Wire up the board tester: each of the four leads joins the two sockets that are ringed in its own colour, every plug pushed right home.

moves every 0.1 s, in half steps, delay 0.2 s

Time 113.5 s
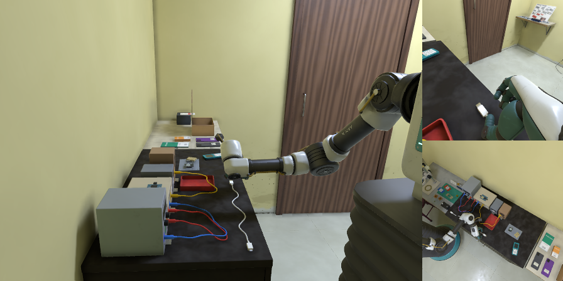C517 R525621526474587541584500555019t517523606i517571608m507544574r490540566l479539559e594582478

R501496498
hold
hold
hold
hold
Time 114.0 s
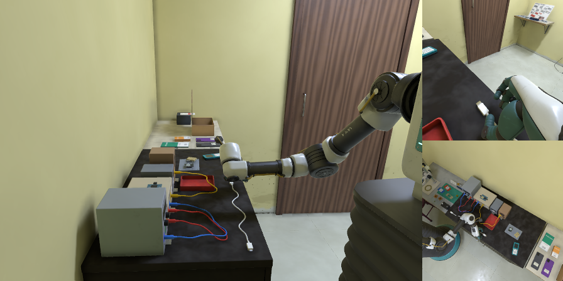C517 R525623526474588541585500553019t517523606i517571608m507544574r490540566l479539559e594583477

R503496500
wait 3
R496500505
R493508510
R491520513
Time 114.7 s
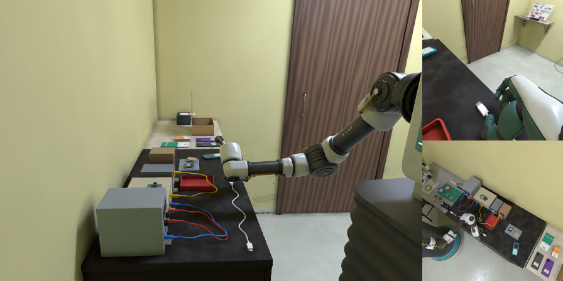C517 R525623527474588541585500553019t517523606i517571608m507544574r490540566l479539559e594583477

R491528513
R492528511
R495524506
R499518502
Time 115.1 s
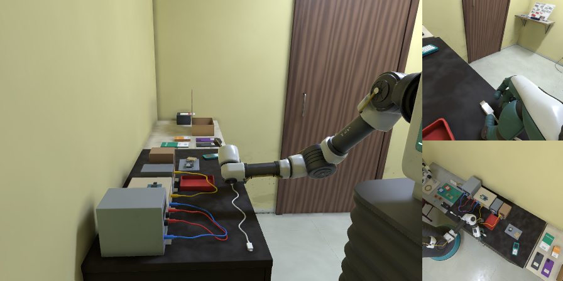C517 R524626529474588541585500553019t517523606i517571608m507544574r490540566l479539559e591583475

R501512498
hold
hold
hold
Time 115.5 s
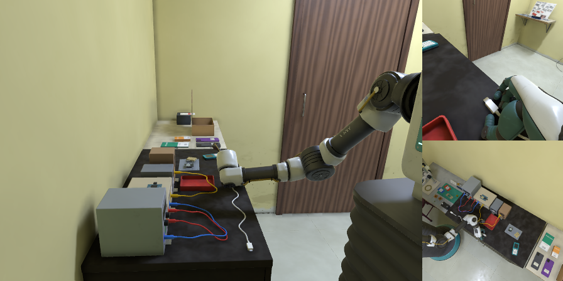C517 R523632530474588541585500553019t517523606i517571608m507544574r490540566l479539559e590584473

hold
R501498498t500505500i500495500
R501500498
Ri500495500
Rt500502500i501495500
Ri501495500
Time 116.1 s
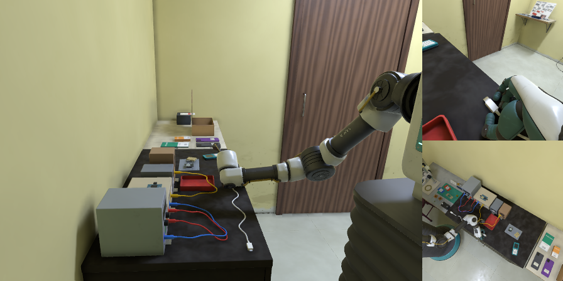C517 R522632530474587541585500553014t517526606i517567608m507544574r490540566l479539559e589584473

R501500498t500502500i501495500
Rt500503500i500495500
Rt500504500i500495500
Ri500498500
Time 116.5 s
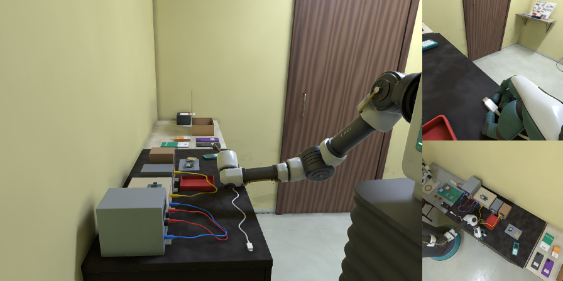C517 R522632530474587541585500553010t518528606i518562608m507544574r490540566l479539559e589584473

Rt499501499i500499499
Rt500504498i501496498m500500497r500500497l500500498
Rt500506498i501494497l501500497
Rt500505498m500500497r500500497
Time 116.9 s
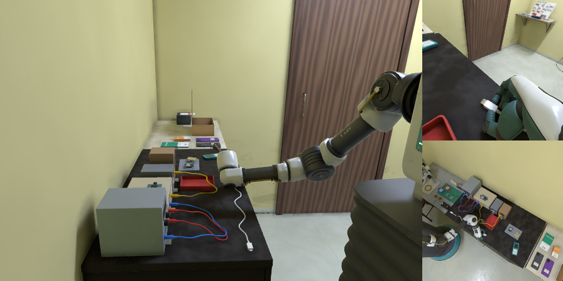C517 R523632530474587541585500553006t518531606i518559608m507544574r490540566l479539559e589584473

Rt500506498i501492497m500500497r500500497l501501498
R501494498m500500497r500500497l500500498
R500482497m500500497r500500497l500500498
R495462496m500500497r500500497l500500498
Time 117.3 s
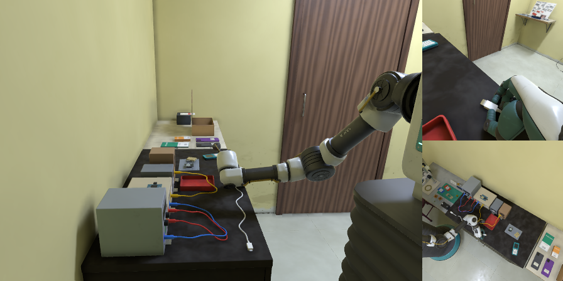C517 R523632530474587541585500553004t518533606i518559608m507544570r490540562l479540556e589584473

R490440493500498500500t500503498i501494497m500500497l500501498
R478426489500486500500t500501499i501496498m500500497r500501498l500501498
R465422484500468500500m500501499
R452430477500454500500r499502500
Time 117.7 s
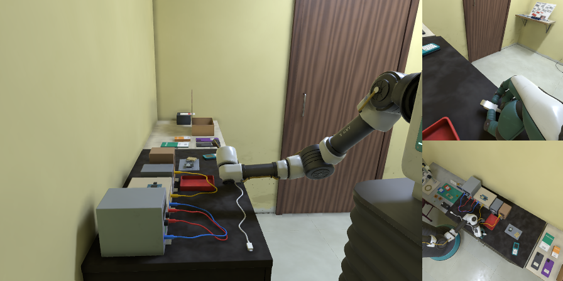C517 R522626530474588541585500553003t518533606i518559608m507544566r490540559l479540554e590583475

R446446475498446499500m500500501
R443466476498444499500
R439480478498444499500
R436494475498444499500
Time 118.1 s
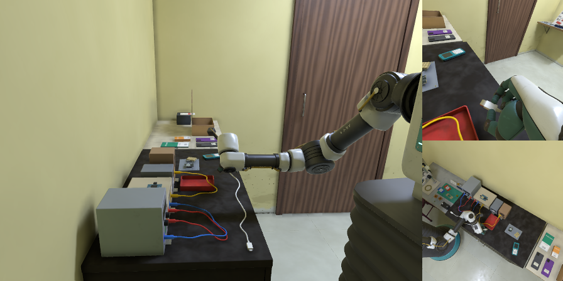C517 R513613526465588532567500574004t518533606i518559608m507545565r490542558l478541552e592580479

R432504475500444500500t501502499i501495497l500500501
R427514474501444498500i501494497m500500499r500500499l500501500
R423522476501446498500t501504498l500501499
R421528476500450500500i501493496m500501498r500501498
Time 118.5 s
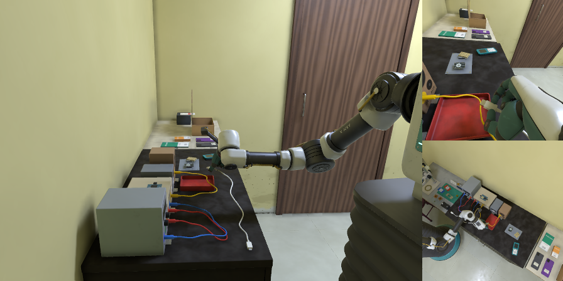C517 R500612521457589516535500594004t518533606i518559608m507544565r490542558l478541553e592580480

R417532478500458500500t500505497
R423528483500470500500i501492496l500500499
R431520486
R447514491m500500499r500500499
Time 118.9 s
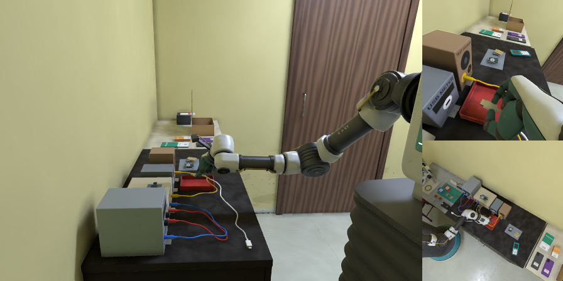C517 R484618517455589501502500600004t518533607i518559608m507545564r490543557l478542552e585581474

R463506493
R482502497
R494498498t500503498i501494497
Rt500501499i501496498m500500501
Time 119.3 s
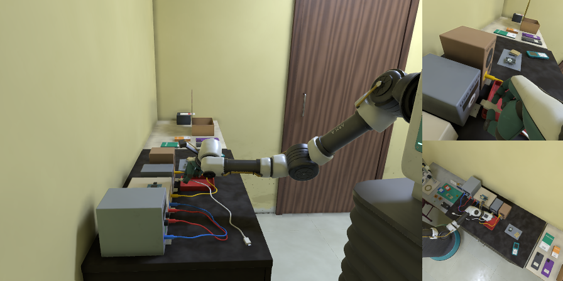C517 R472621515455589498495500600004t518533606i518559608m507545563r490543556l478542551e573580466

Rm500499502r500500501l501499501
Rr500499502l501499502
Rm500500502
hold
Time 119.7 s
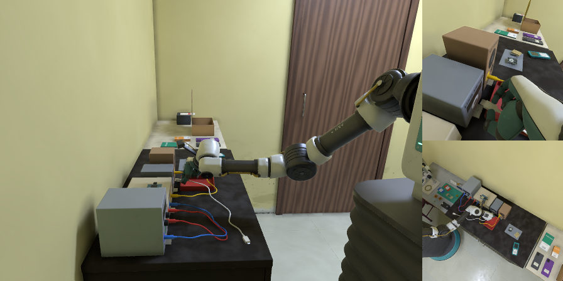C517 R471622515455589498495500600004t518532607i518559608m507545563r490543556l478542551e572579465

hold
R504494498
hold
hold
R502496497
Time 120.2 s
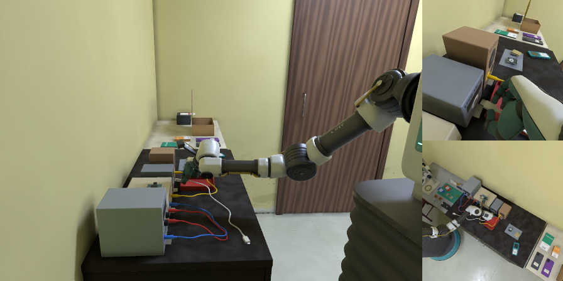C517 R471622515455589498495500600004t518532606i518559608m507545565r490542558l478541553e572580465

hold
R501496498500498500500
R496496499494486501500
R491494498490474503500
R491494498493478502500
R494494498r500500501
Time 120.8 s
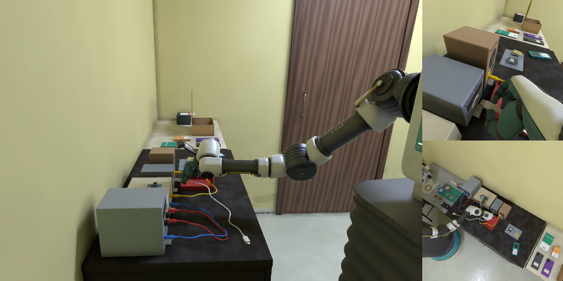C517 R471622514455589496492501600004t518532606i518559608m507545565r490542558l478541553e572579466

R494494498
R495494496
R495496496
R497498498
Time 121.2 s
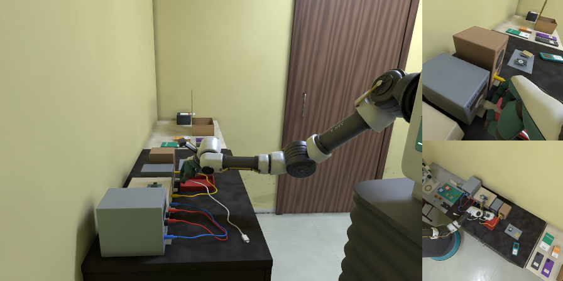C517 R469621514455588489483504598004t518532606i518559608m507545565r490542559l478541553e572578468

hold
hold
hold
hold
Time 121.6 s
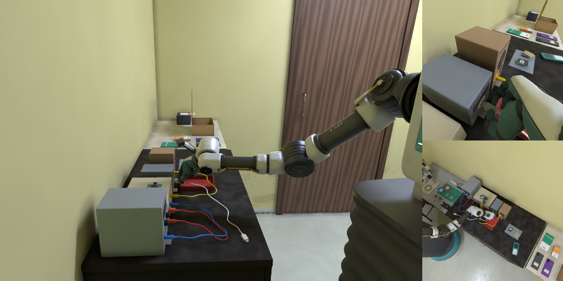C517 R468622514455588489483504598004t518532607i519558608m507545565r490542559l478541553e571578467

hold
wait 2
R506494499
R508494499
R513496499
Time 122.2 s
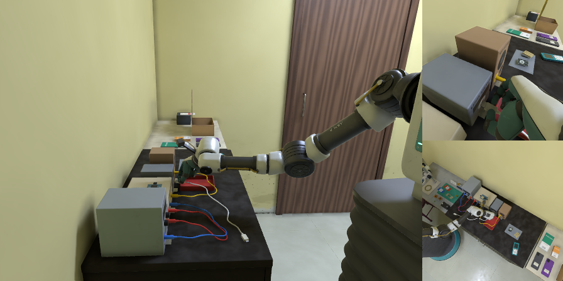C517 R468622514455588489483504598004t518532607i519558608m507545565r490542559l478541553e571578467

R511496498
R511496498
hold
R506496499
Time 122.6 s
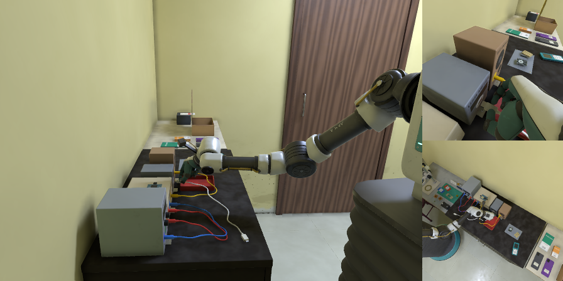C517 R470622514455589489483504598004t518532607i519558608m507545565r490542559l478541553e573578468

R504496498
hold
hold
hold
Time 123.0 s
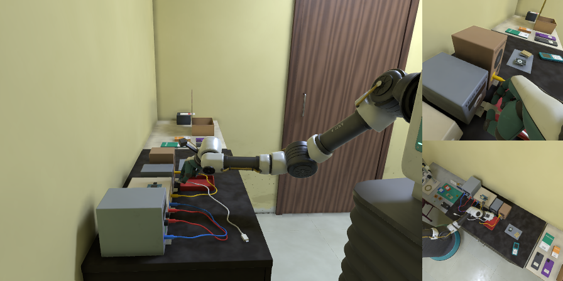C517 R470621514455588489483504598004t518532607i519558608m507545565r490542559l478541553e574579469

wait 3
R498490499497502490500
R493484500496504482500
R491484498499502484500
R492492497r500500499
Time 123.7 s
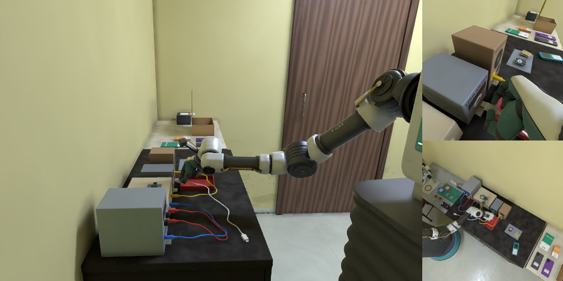C517 R470622514456589488483505598004t518532607i519558608m507545565r490542559l478541553e573578468

R497496498501500498500
R496494499
R498496499
R497496498
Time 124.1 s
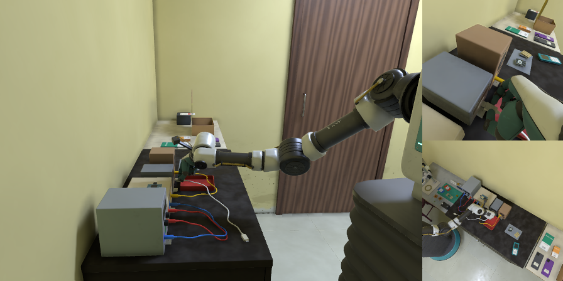C517 R468620514463592488485507599004t518532607i519558608m507545565r490542558l478541553e567575466

hold
hold
Rt500503498i501496498r500500501
Rt500503499i500497499r500501500
